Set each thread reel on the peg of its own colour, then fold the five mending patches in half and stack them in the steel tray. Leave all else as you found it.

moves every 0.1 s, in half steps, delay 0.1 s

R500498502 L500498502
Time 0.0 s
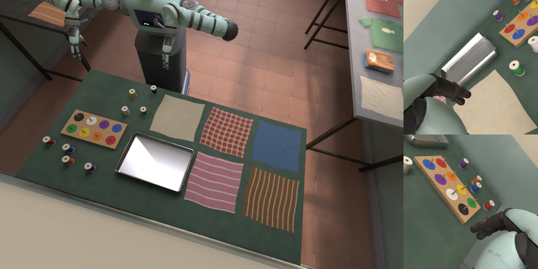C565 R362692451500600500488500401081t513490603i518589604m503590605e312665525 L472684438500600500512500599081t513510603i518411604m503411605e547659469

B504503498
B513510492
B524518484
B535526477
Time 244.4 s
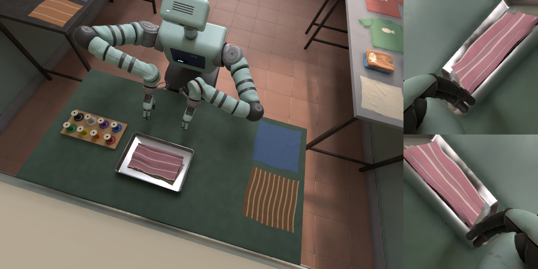C565 R453719381499600496473496404057t512504605i518574605m504574605e393648426 L499719367499600496528505596058t513496605i518425605m503425605e577689372

L501498506
hold
hold
hold
R500498502e514474502
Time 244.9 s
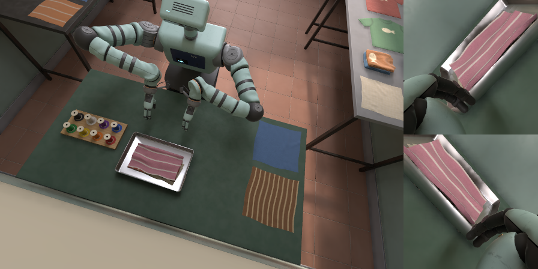C565 R453719382499600496473496404058t512504605i518574605m504574605e393648425 L499720368499600496528504596058t513496605i518425605m503425605e577689372

Re533444505
Re546434507
Re552430510
Re558434511
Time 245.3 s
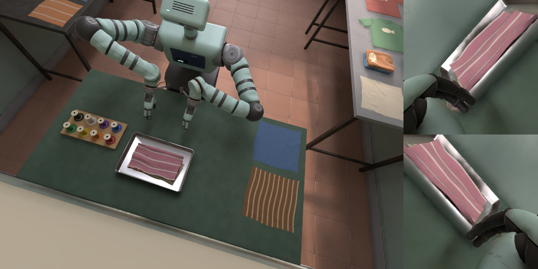C565 R453720382499600496473496404058t512504605i518574605m504574605e399638427 L499720369499600496528504596058t513496605i518425605m503425605e577689372

R500496502e566436510
R498494500e556450512
R491488493498496498500e512482512
R485486484495492497500e476506512
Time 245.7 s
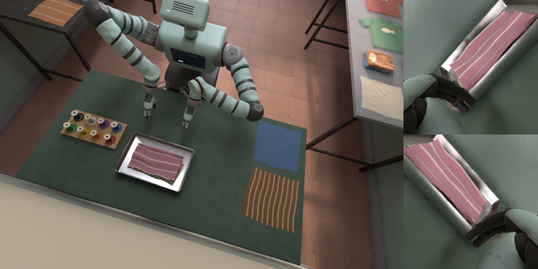C565 R453719381499600496473496404058t512504605i518574605m504574605e412624430 L500720369499600496528504596058t513496605i518425605m503425605e577689372

R480482477495490495500
R476482475495490493500
R475478469495488493500
R472476464493484491500
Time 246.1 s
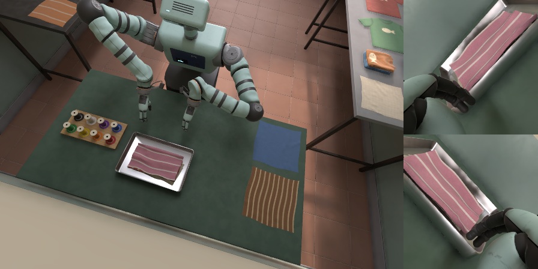C565 R448716376505600493481494402058t512504605i518574605m504574605e405625434 L499720368499600496528504596058t513496605i518425605m503425605e577689372

R465476459492482489500
R460478451490480487500
R455480446490478485500
R452484440489476483500
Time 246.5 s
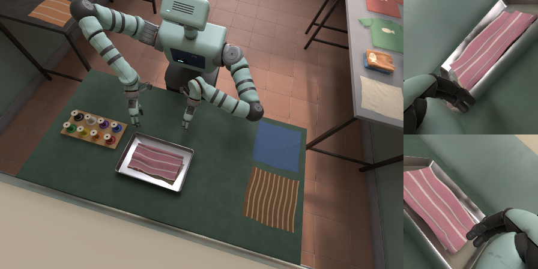C565 R440711365515598488494489401058t512504605i518574605m504574605e395630440 L499720368499600496528504596058t513496605i518425605m503425605e577689372

R452490439489474483500e495514491
R452492437485476484500e518500473
R456494438485478484500e519510463
R459500446490476485500e502532461
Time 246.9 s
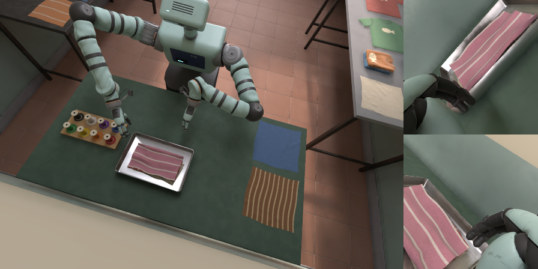C565 R430710350529594483511479403058t512504605i518574605m504574605e394632439 L499720368499600496528504596058t513496605i518425605m503425605e577689372

R458508450492478487500e492550461
R460506451490480487500e492556459
R467508456490482487500e490560463
R472506462492484489500e492562463
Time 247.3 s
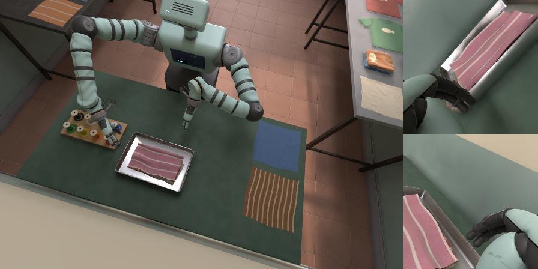C565 R421711339542589484525472407058t512504605i518574605m504574605e393640431 L499720368499600496528504596058t513496605i518425605m503425605e577689371

R475508469493488491500e495558468
R480508475493490493500e499550470
R485506478495492495500e506546471
R487504482495494495500
